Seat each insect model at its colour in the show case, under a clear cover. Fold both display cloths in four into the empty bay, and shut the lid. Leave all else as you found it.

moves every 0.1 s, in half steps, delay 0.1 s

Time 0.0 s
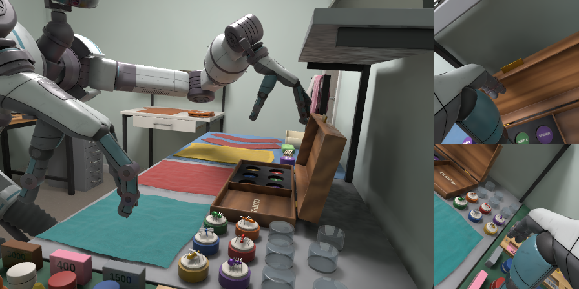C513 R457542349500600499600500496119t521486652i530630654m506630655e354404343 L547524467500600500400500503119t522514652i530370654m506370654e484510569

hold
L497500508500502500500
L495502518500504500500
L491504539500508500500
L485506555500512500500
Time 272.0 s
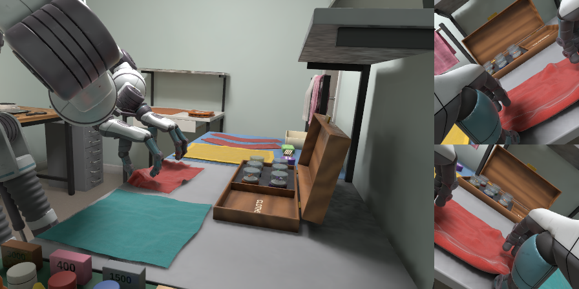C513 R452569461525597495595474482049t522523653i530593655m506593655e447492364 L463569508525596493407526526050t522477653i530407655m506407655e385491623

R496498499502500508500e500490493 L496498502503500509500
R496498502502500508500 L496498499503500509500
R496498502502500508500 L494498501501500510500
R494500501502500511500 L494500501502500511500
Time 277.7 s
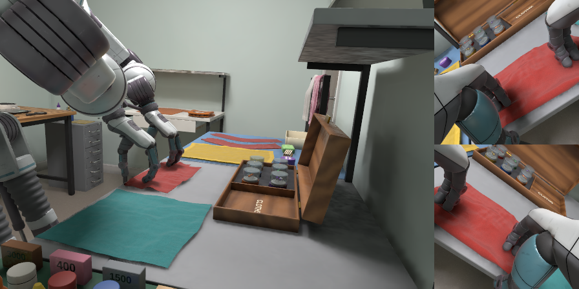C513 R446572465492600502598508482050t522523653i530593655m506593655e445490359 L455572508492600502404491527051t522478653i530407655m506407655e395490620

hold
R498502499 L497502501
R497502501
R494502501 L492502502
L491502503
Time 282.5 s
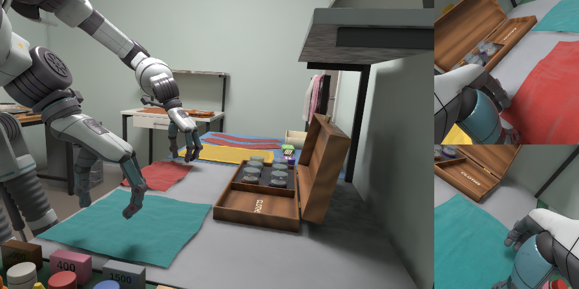C513 R455559382500600500598500481074t521511653i530605655m506606655e381448298 L474569512500600500421500561044t522474653i530410654m506410654e400479624

R502500494
R500500500
hold
hold
L503504499500492500500
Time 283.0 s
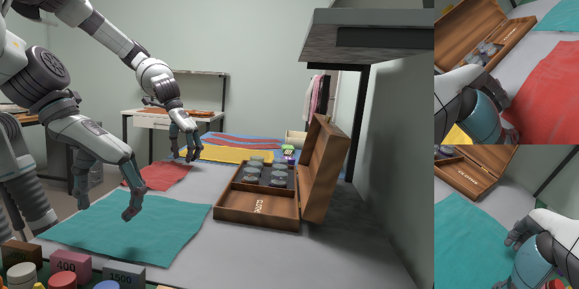C513 R455559380500600500598500481074t521511653i530605655m506606655e378448298 L474569512500600500421500561044t522474653i530410654m506410654e400479624

L506508499500482500500
L504514498
L501514498
L502514501
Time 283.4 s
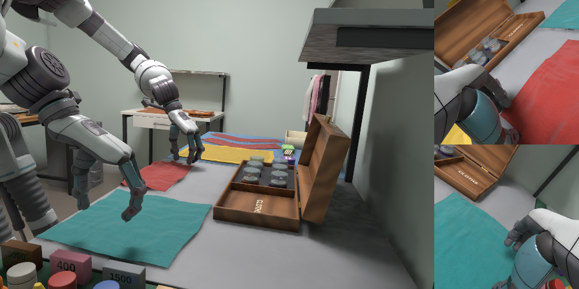C513 R455559380500600500598500481074t521511653i530605655m506606655e378448298 L475571512500600500416500554044t522474653i530410654m506410654e400482622

L500514500
L500512500
L498508499
L500506500
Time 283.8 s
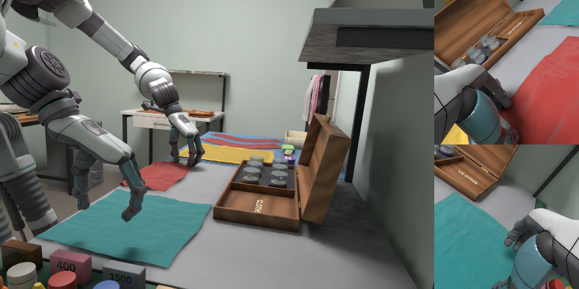C513 R455559380500600500598500481074t521511653i530605655m506606655e378448298 L475573512500600500416500554044t522474653i530410654m506410654e400483622

L500506500
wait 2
L502504501t500497500i500503500m500503500
L504504501t500493500i500506500m500507500
L506504499500498500500t500490500i500509500m500509500
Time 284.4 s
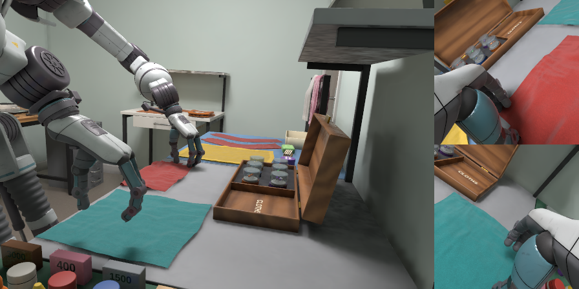C513 R455559380500600500598500481074t521511653i530605655m506606655e379448298 L475574512500600500416500554043t522474653i530410654m506411654e400484622

L506504499t500488500i500510500m500510500
L506504499t500488500i500510500m500505500
L507504500t500495500i500505500m500505500
Lt500495499i500503500
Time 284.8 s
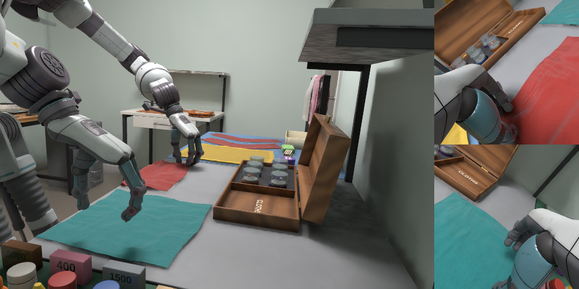C513 R455559380500600500598500481074t521511653i530605655m506606655e379448298 L476573512499600500416500554022t522464654i530422655m506422654e400484621

L506504499m500501500
L506504499t500492498i500504499m500501499
L507504497t500491498i500505498m500502499
L506504499
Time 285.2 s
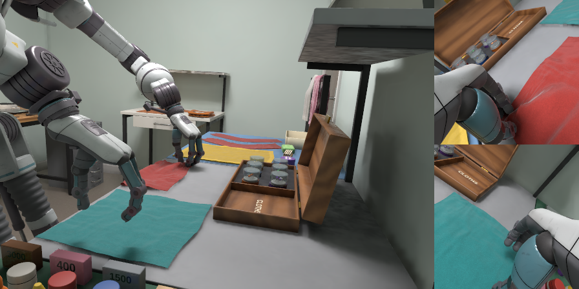C513 R455559380500600500598500481074t521511653i530605655m506606655e379448298 L477574511500600500416500554015t522460653i530426654m506424654e401484621

L506502499
L506502499i500501500
L506502499i500501500
L506502499
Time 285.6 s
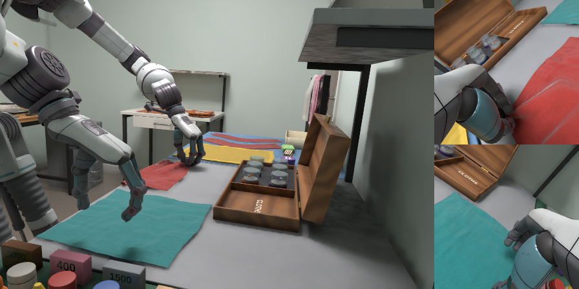C513 R455559380500600500598500481074t521511653i530605655m506606655e379448298 L478574511500600500416500554005t522454652i530430653m506426653e402485620

L504502501t500498499i500501500m500501500
L504502501i500501500
Lt500499500
hold
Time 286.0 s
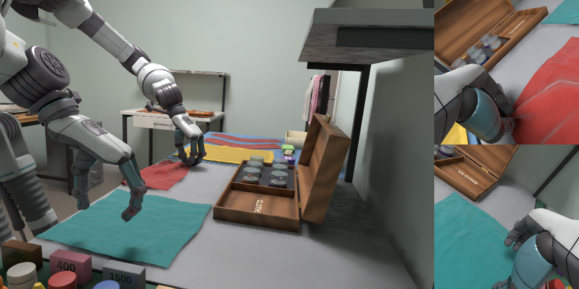C513 R455559380500600500598500481074t521511653i530605655m506606655e378448298 L479574511500600500416500554003t522452651i530431653m506427653e402485620

L500500500
Lt500501501
L500498500t500502501i500499501m500499501
L500490500t499507501i500493501m500495501
L500480500500502500500t499513501i500488501m500491501
L499470497500506500500t499513501i500488501m500491500
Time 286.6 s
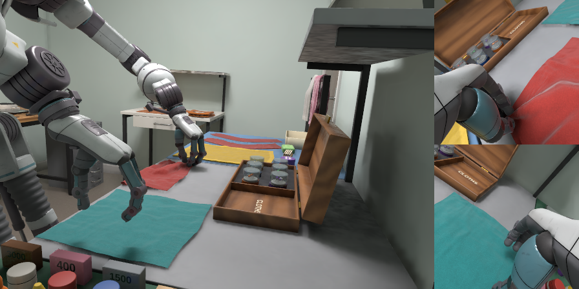C513 R455559380500600500598500481074t521511653i530605655m506606655e379448298 L479573511500600500416500554007t522455652i530429654m506426654e402485620

L498466496500510500500t500508501m500494500
L496466495500514500500
L496470495500512500500e510474507
L498476496500510500500
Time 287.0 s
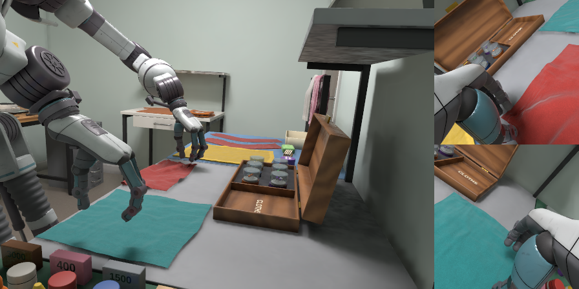C513 R455559380500600500598500481074t521511653i530605655m506606655e379448298 L479567510500600500419500559030t521467653i530417655m506417654e403481622

L498484499
hold
L500498500
hold
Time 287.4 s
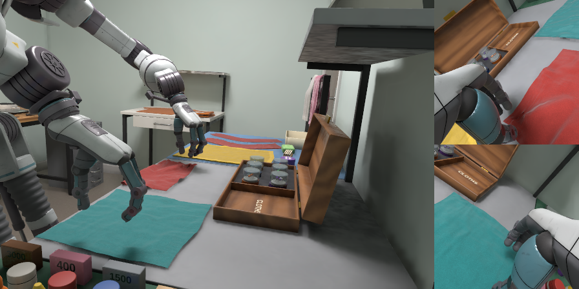C513 R455559380500600500598500481074t521511653i530605655m506606655e379448298 L478563510500600500422500562030t521467653i530417655m506417654e404478623

hold
L498500496500506500500t500503500i500497500m500497500
L494500491500512500500t500506500i500494500m500494500
L489500483500520500500t500509500i500491500m500491500
L486500478500526500500t500511500i500490500m500490500
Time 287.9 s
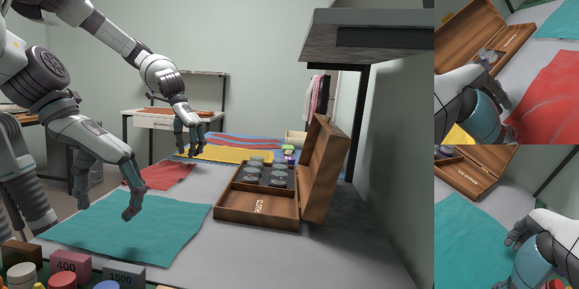C513 R455559380500600500598500481074t521511653i530605655m506606655e379448298 L478563509500600500424500565036t521470653i530414655m506414654e404478622

L483500475500532500500t500511500i500489500m500489500
L482500473500534500500t500511500i500489500m500489500
L482500473500534500500t500511500i500489500m500489500
L482500473499534502500t500510500i500491500m500491500
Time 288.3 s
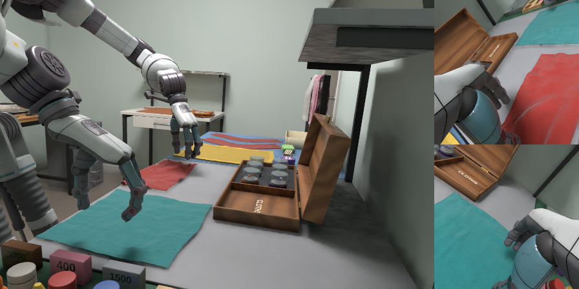C513 R455559380500600500598500481074t521511653i530605655m506606655e379448298 L475563504501600500439500579063t521483653i530400655m506400654e408476621

L482500473501534503500
L483500475502534501500
L483500475500534500500
L482500473499534502500
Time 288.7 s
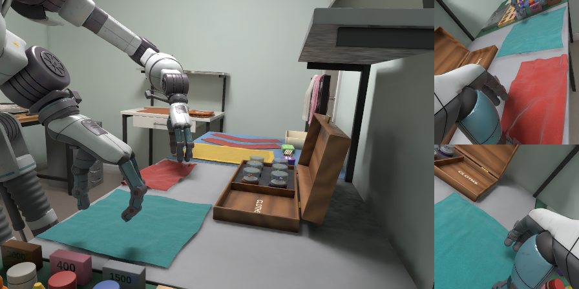C513 R455559380500600500598500481074t521511653i530605655m506606655e379448298 L471563499500600501459499591081t521493654i530391655m506391654e413475619

L483498472499534502500
L482500473500534500500e534496482
L482500473500532500500
L482500473502532501500
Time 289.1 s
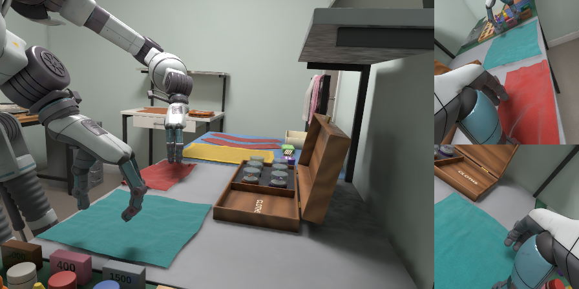C513 R455559380500600500598500481074t521511653i530605655m506606655e379448298 L467563494500600500482500598081t521493654i530391655m506391654e419475616

L482498473502534501500
L482500473500534500500
L483502475499532502500
L485502476499530502500
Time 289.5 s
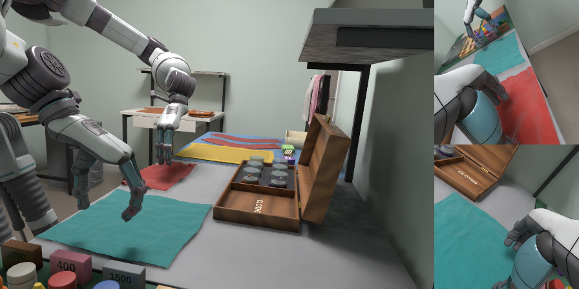C513 R455559380500600500598500481074t521511653i530605655m506606655e378448298 L464563488501600501505499600081t521493654i530391655m506391654e425475612

L488500482502524501500
L490498486502516501500
L494498494500508500500
hold
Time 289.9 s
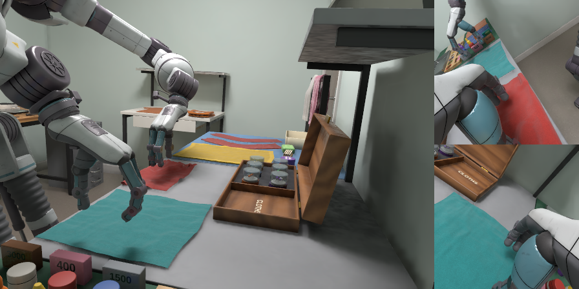C513 R455559380500600500598500481074t521511653i530605655m506606655e378448298 L461563485500600501522499597081t521493654i530391655m506391654e429477608

hold
hold
hold
L500508493
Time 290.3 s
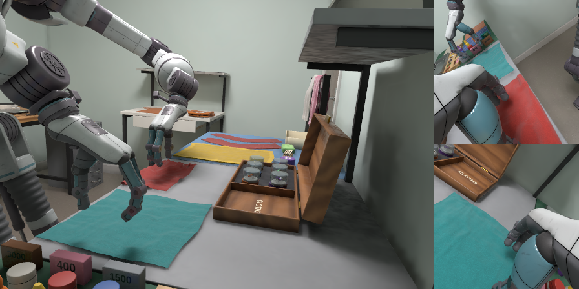C513 R455559380500600500598500481074t521511653i530605655m506606655e378448298 L461563484500600500524500597081t521493654i530391655m506391654e429477607

L499518490
L498526492
L499528497e506506492
L500528500e504504493
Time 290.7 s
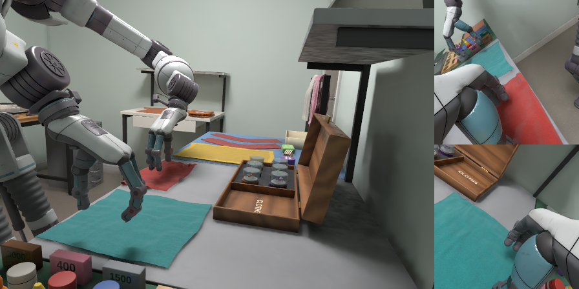C513 R455559380500600500598500481074t521511653i530605655m506606655e378448298 L461567483500600501524499597081t521493654i530391655m506391654e430479606

L500524500e502506494
L500522500
L500516500
L500514500
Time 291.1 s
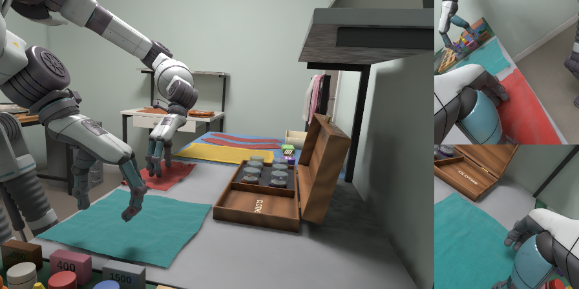C513 R455559380500600500598500481074t521511653i530605655m506606655e379448298 L461572483500600501523499597081t521493654i530391655m506391654e430480605

L500510500
L500508500
L500504500
L500502500
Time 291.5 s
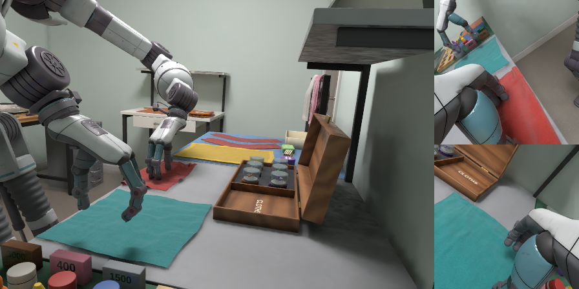C513 R455559380500600500598500481074t521511653i530605655m506606655e379448298 L461574483500600500524500597081t521493654i530391655m506391654e430481604

hold
L500502500
hold
hold
L500504500
L500506500t501501500i500499500
Lm500499501
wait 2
Lt500499500i500501500m500501501
Lt500496500i500505500m500505500
Lt500492500i500508500m500508500
Lt500489500i500510500m500511500
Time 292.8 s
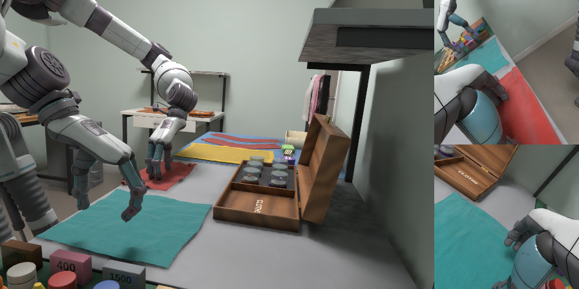C513 R455559380500600500598500481074t521511653i530605655m506606655e379448298 L461574483501600500524500597081t521493653i530392655m506392655e430481604

Lt500489500i500505500m500505500
Lt500491500i500505500m500505500
Lt501497500i500505500
Lt501497500m500503500
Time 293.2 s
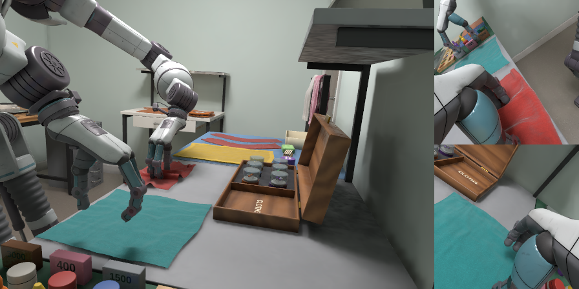C513 R455559380500600500598500481074t521511653i530605655m506606655e379448298 L461574483501600500523500597063t521484653i530399655m506401655e430481604

Lt501499500i500501500m500501500
Lt501495500i500503500m500502500
Lt501491499i500506499m500503499
Lm500503499
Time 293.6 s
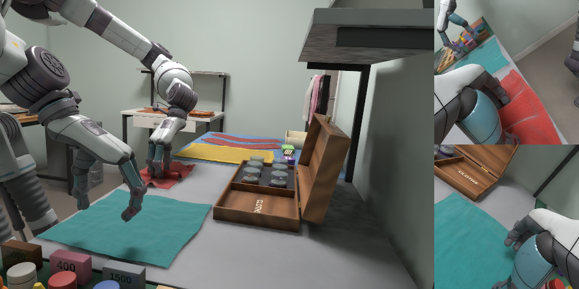C513 R455559380500600500598500481074t521511653i530605655m506606655e379448298 L461574483500600500524500597058t521481653i530402655m506404655e430481604

Lt501492499i500506499m500504499
Lt500496500i500503500m500503500
Lt500499500
hold
Lm500501500
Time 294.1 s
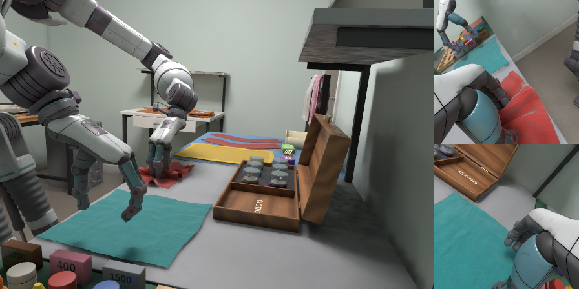C513 R455559380500600500598500481074t521511653i530605655m506606655e379448298 L461574483500600500523499597045t521475653i530409654m506410654e430481604

Lt500501501
Li500500501
Lm500500501
Lm500501501
Lt500500499i500501500
Lm500502500
hold
Lt500500501
hold
Lt500496500i500503500m500501500
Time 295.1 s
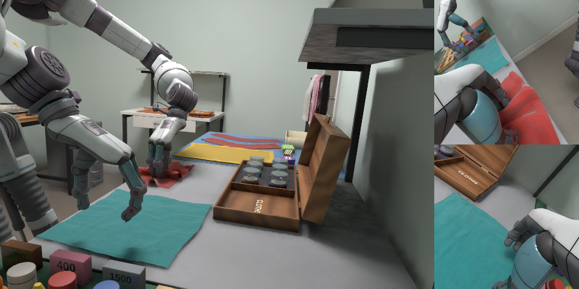C513 R455559380500600500598500481074t521511653i530605655m506606655e379448298 L461574483500600500524500597045t521475653i530409654m506411655e430482604

Lt500493499i500505499m500503499
Lt500492499i500506499
Lt501493499m500503499
Li500503500m500502500
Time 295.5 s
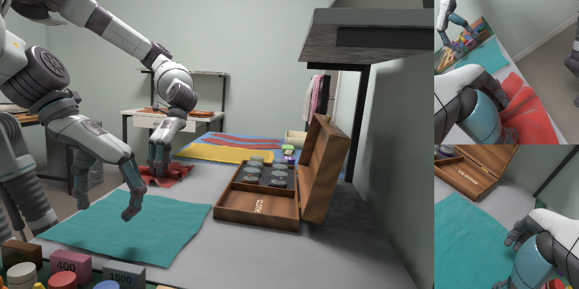C513 R455559380500600500598500481074t521511653i530605655m506606655e379448298 L461574483500600500523500597036t521470653i530413654m506414654e430481604

Lt500496499i500503500m500502500
Lt500497500i500503500m500502500
Lt500497500i500503500m500502500
L501506503i500503500m500502500
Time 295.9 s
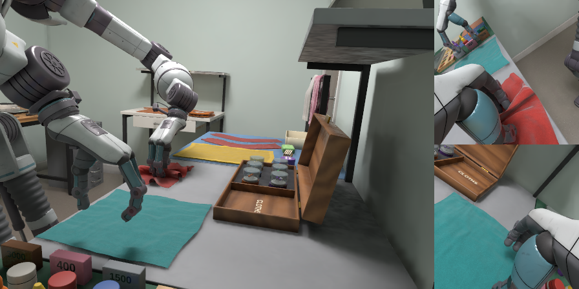C513 R455559380500600500598500481074t521511653i530605655m506606655e378448298 L461574483500600500524500597028t522465652i530416654m506417654e430482604

Lt500497500i500503500m500502500
Li500503500m500502500
Lt500497500i500503500m500502500
Lt500497500i500503500m500502500
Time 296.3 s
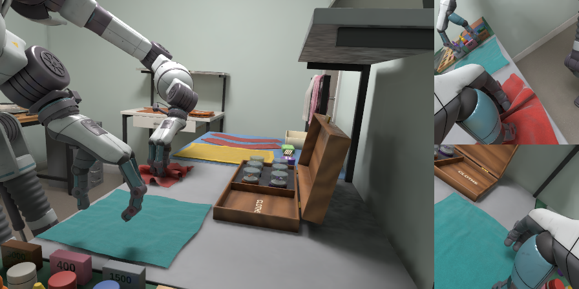C513 R455559380500600500598500481074t521511653i530605655m506606655e378448298 L461574483500600500523500597023t522463652i529419654m506419653e430482604

Lt500497500m500503500
Lt500497499i500503500
Lt500496499m500502500
Li500503500m500502500
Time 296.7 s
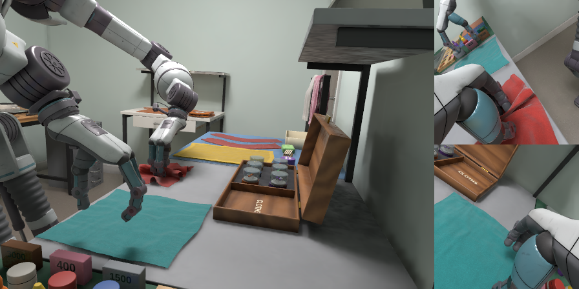C513 R455559380500600500598500481074t521511653i530605655m506606655e379448298 L461574483500600500523500597018t522460652i529422654m506422654e430481604

hold
Lt500498500m500502500
Li500502500
Lt500498500m500502500
Lt500498500i500502500
Lt500497500i500503500m500502500
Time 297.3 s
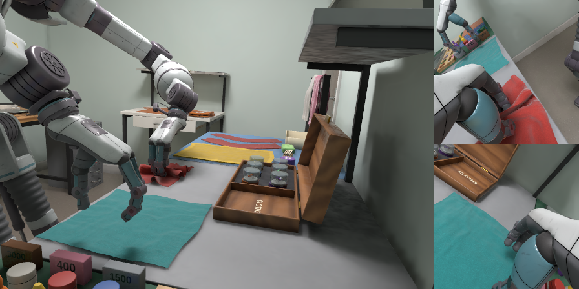C513 R455559380500600500598500481074t521511653i530605655m506606655e379448298 L461574483500600500523500597011t522457652i529425654m506425654e430482604

hold
Lt500497499i500503499m500502499
Lt500497499i500503499m500503500
hold
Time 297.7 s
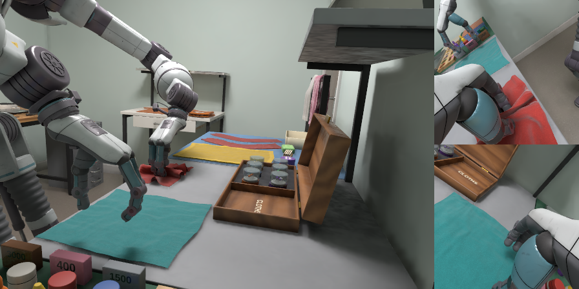C513 R455559380500600500598500481074t521511653i530605655m506606655e378448298 L461574483500600500523500597008t522455652i529427654m506427654e430482604

hold
Lt500498500
Li500502500
Lt500496499i500503499m500501499
L501500503t500494498i500504499m500502499
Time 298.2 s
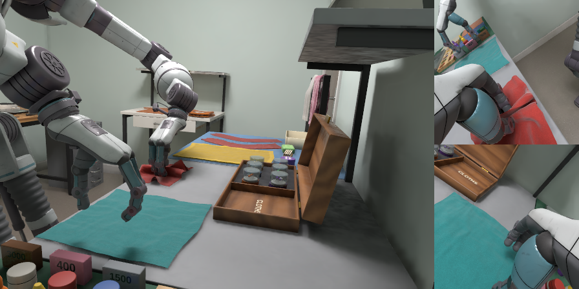C513 R455559380500600500598500481074t521511653i530605655m506606655e378448298 L461574483500600500523500597004t523454652i529429653m506429654e430482604

L501496503i500504499
L500490500m500502500
L500486500
L500480500t500495499
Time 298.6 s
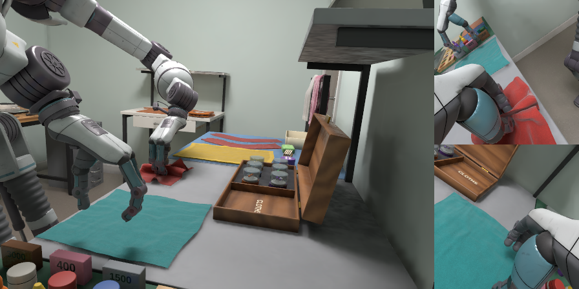C513 R455559380500600500598500481074t521511653i530605655m506606655e378448298 L461573483500600500523500597001t523452651i529430653m506430653e430481605

L500476500
L498470499i500504499m500502499
L500466500
L500462500t500494499
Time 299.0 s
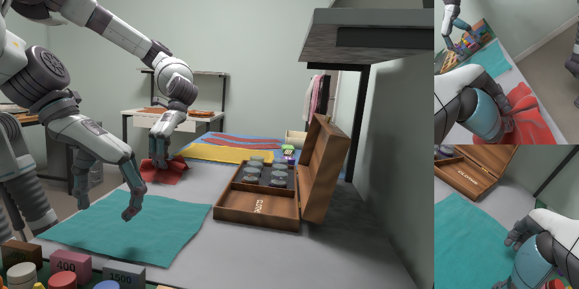C513 R455559380500600500598500481074t521511653i530605655m506606655e378448298 L461567483501600500523499597001t523452651i529430653m506431653e430479606

L500458500
L500454500t500494498i500505499m500502500
L500450500t500494498m500503500e504474508
L497450501i500506498
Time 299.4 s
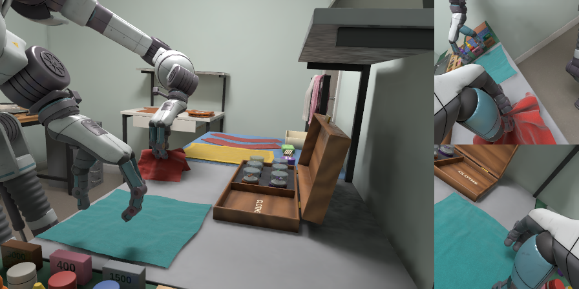C513 R455559380500600500598500481074t521511653i530605655m506606655e378448298 L461559483501600500523500597001t523452652i529430654m506431654e430476607

L500452500t500493498m500503499
L500454500t500492498i500506498m500503499
L500458500
L500460500
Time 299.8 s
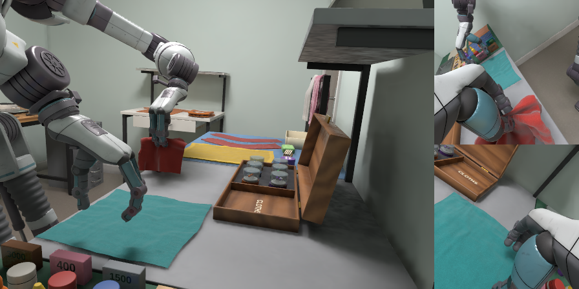C513 R455559380500600500598500481074t521511653i530605655m506606655e379448298 L461549483501600500523499597000t522452652i530431654m506432654e430471609

L500468500m500503499
L500476500i500507498
L500484500t500491497
L500490500m500504498
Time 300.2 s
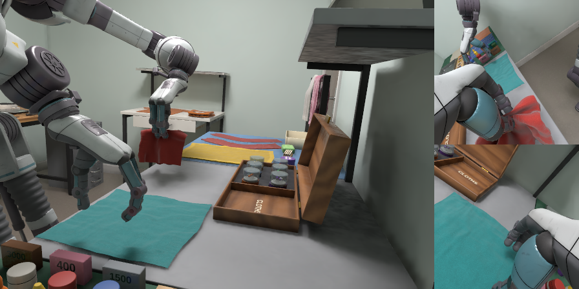C513 R455559380500600500598500481074t521511653i530605655m506606655e379448298 L461543483501600500523499597000t522452652i530431654m506432654e430469610

hold
hold
hold
hold
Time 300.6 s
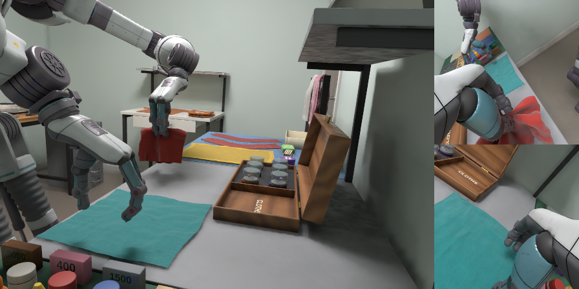C513 R455559380500600500598500481074t521511653i530605655m506606655e379448298 L461542483500600500523500597000t522452652i530431654m505433654e430468610

hold
hold
hold
hold
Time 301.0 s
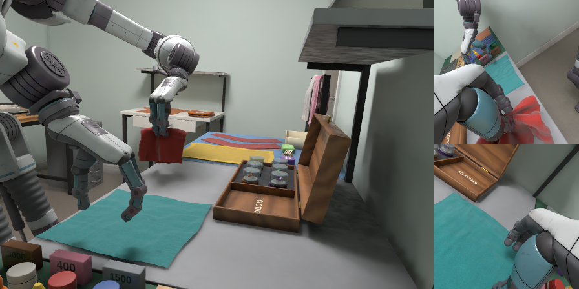C513 R455559380500600500598500481074t521511653i530605655m506606655e379448298 L461542483500600500523500597000t522452652i530431654m505433654e430468610

hold
hold
hold
hold
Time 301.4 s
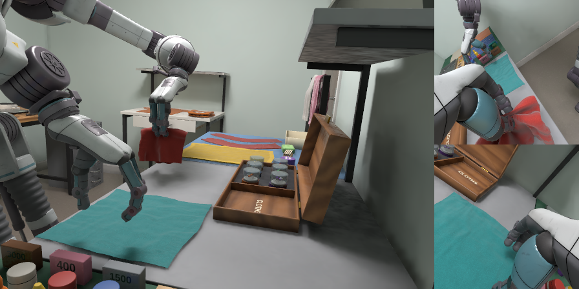C513 R455559380500600500598500481074t521511653i530605655m506606655e379448298 L461542483500600500523500597000t522452652i530431654m505433654e430468610

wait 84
L505498496499496502500
L508496491497492501500
L514492486496484499500
L519490482493480500500e499498502
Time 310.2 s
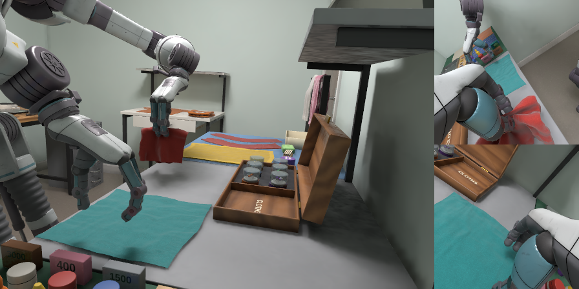C513 R455559380500600500598500481074t521511653i530605655m506606655e379448298 L462542482500600500521500598000t522452652i530431654m505433654e431469610

L524488478490476501500e499498502
L524488475490474501500
L524488475491474499500
L524488475491474499500
